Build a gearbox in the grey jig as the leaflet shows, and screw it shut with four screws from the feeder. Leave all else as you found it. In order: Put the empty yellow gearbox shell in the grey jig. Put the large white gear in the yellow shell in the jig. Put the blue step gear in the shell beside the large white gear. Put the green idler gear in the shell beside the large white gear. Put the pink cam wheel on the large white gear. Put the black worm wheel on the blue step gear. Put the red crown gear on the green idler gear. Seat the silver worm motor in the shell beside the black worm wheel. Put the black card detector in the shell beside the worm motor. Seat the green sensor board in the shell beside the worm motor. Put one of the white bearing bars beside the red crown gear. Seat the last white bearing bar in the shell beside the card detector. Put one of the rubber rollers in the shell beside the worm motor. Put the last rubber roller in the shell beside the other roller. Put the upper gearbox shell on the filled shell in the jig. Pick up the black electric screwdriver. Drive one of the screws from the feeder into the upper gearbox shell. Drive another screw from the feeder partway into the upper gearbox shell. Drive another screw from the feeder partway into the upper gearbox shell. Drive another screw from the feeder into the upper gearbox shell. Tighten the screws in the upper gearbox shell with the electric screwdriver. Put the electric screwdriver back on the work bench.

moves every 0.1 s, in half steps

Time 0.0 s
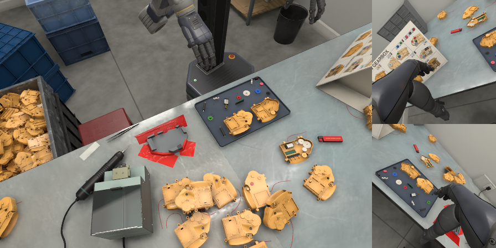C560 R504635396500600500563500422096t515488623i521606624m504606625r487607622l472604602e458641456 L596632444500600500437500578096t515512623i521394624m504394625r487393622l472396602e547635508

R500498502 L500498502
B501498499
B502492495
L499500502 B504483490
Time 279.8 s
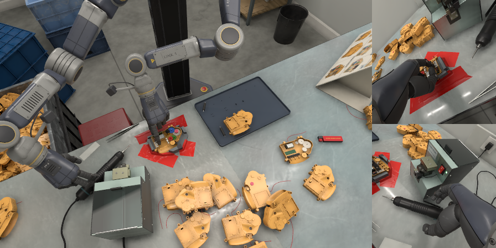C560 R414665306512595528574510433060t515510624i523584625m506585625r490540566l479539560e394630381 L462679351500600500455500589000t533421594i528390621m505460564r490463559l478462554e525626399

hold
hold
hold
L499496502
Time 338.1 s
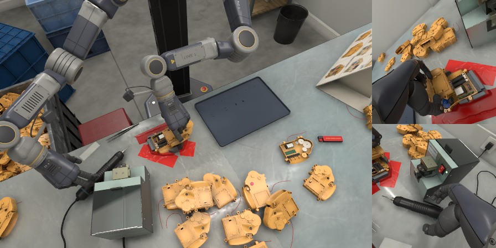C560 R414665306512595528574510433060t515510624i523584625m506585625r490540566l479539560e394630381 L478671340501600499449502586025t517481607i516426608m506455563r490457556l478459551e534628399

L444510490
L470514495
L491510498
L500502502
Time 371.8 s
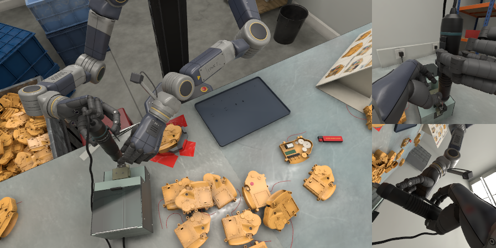C560 R444619311555496416583491555039t515521624i523575625m507575626r490543556l478542551e399656404 L450640307430567474497534594013t515473624i515434625m506457574r490459567l479461560e543622398

R502500501 L502502501
R504502501 L502504501
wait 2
R501498504
hold
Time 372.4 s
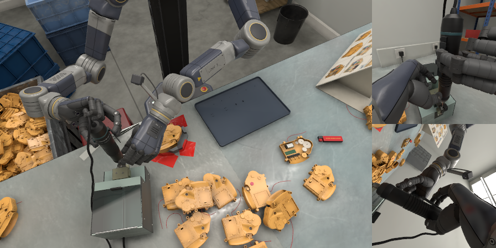C560 R444620310555496416583491555039t515521624i523575625m507575626r490543556l478542551e399657404 L450641307430567474497534594013t515473624i515434625m506457574r490459567l479461560e543623398

Rt501517496
Lt500500501
L501500504t499500501
R500500502 L501502504
R500502502 L501504504
R503502503 L500504502
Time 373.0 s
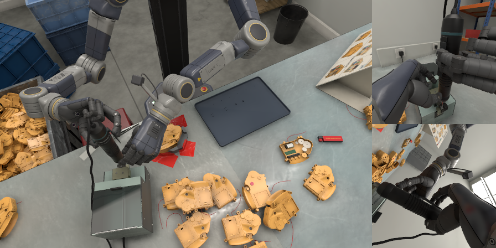C560 R444620310555496416583491555039t516521624i523575625m507575626r490543556l478542551e399657404 L450641307430567474497534594013t514473625i515434625m506457574r490459567l479461560e543623398

R503502503 L500504502
R501502504 Lt501500499
L501502504
hold
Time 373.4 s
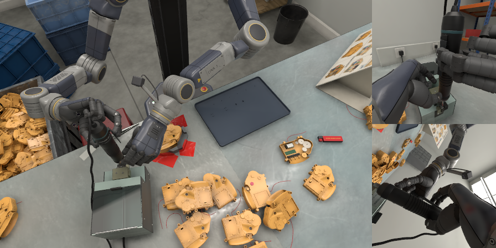C560 R444621311555496416583491555038t515521624i523575625m506575626r490543556l478542551e399657404 L450642307430567474497534594013t515473624i515434625m506457574r490459567l479461560e543623398

R502502501
R502500501
R502498501t503517496 L502494501
R500494502 L502490501
R500492502 L501490504
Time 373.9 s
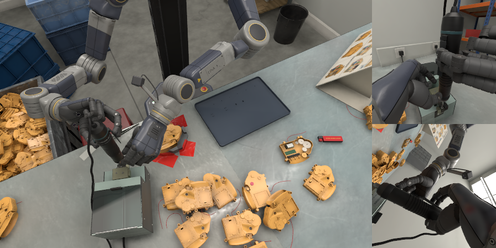C560 R444620310555496416583491555038t515521624i523575625m506575626r490543556l478542551e399657404 L450642307430567474497534594013t515473624i515434625m506457574r490459567l479461560e543623398

R501488504 L501490504
R503484503 L501486504
R503482503 L501484504
R501480506 L501482504
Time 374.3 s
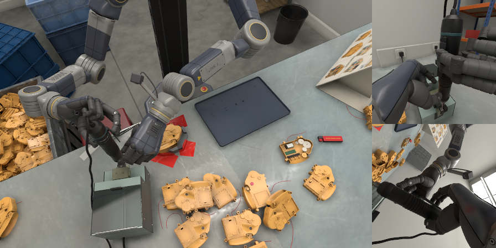C560 R444618310555496416583492555039t516521624i524575625m507575625r490543556l478542551e399656403 L450639307430567474497534594014t515473624i515434625m506457574r490459567l479461560e543622398

R501480504 L501482504
R501486504 L501488504t500499501
hold
hold
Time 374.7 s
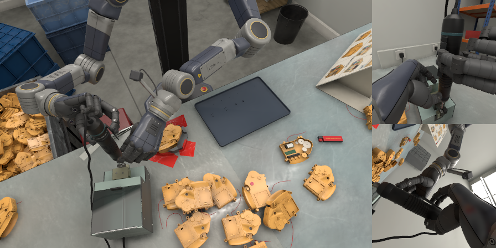C560 R444616310555496416583492555039t516521624i524575625m507575625r490543556l478542551e398655403 L450637307430567474497534594013t515473625i515434625m506457574r490459567l479461560e544621397

Lt500499500
hold
hold
L499498504
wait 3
R503504503 L501506504t501500499
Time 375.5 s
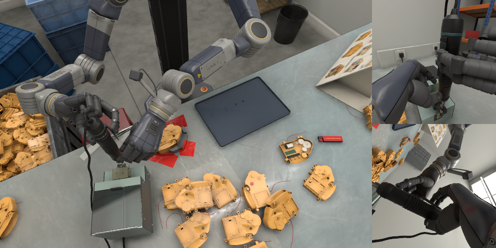C560 R444616311555496416583492555039t516521624i524575625m507575625r490543556l478542551e398655403 L450637307430567474497534594013t515472625i515434625m506457574r490459567l479461560e543621397

R501512504e497502505 L499514504e498504500
R501514504 L499516504e499504502
R500510502 L501512504e496506501
R503508503 L501508504e496504501
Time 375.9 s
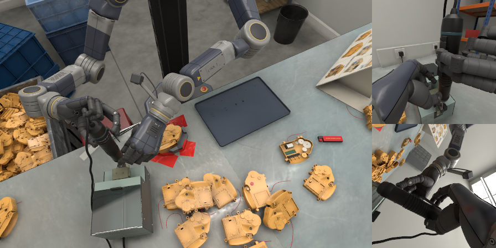C560 R444619310555496416583491555039t517521624i524575625m507575625r490543556l478542551e398656404 L450641307430567474497534594013t515473624i515434625m506457574r490459567l479461560e543622398

R503506503 L500506502e496502501
R503502503 L500506502e496502501
R503502503 L501504504e498502500
Lt500500501e498502500
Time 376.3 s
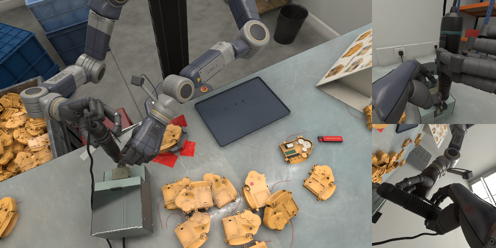C560 R444620311555496416583492555038t516521624i523575625m507575625r490543556l478542551e399657405 L450642307430567474497534594013t515472624i515434625m506457574r490459567l479461560e543623398

Lt500500501
R500500502
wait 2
R500498502
R502496501 L500496502
L500494502
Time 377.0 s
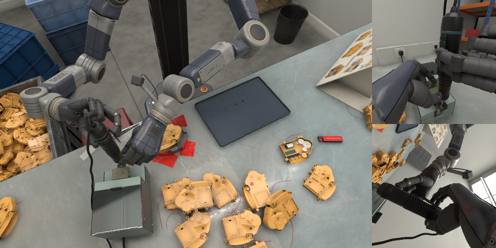C560 R444620310555496416583491555038t515521624i523575625m507575625r490543556l478542551e399657404 L450642307430567474497534594013t515473625i515434625m506457574r490459567l479461560e543623398

R501494504
R501492504 L501494504
R501492504 L501492504
R503492503
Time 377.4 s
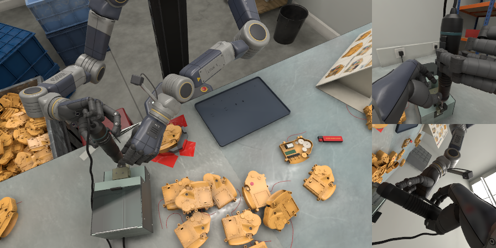C560 R444620310555496416583492555039t516521624i523575625m507575625r490543556l478542551e398657404 L450641307430567474497534594013t515473625i515434625m506457574r490459567l479461560e543623398

R503492503 L501494504t501499499
hold
hold
R501496504
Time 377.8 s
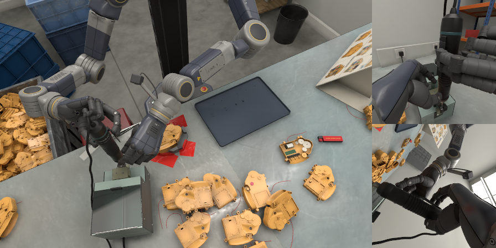C560 R444619310555496416583492555039t516521624i524575625m507575625r490543556l478542551e398656404 L450641307430567474497534594013t515473624i515434625m506457574r490459567l479461560e543623398

hold
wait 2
R501498504
R501500504 L501500504t502499500
R501502504 L501502504
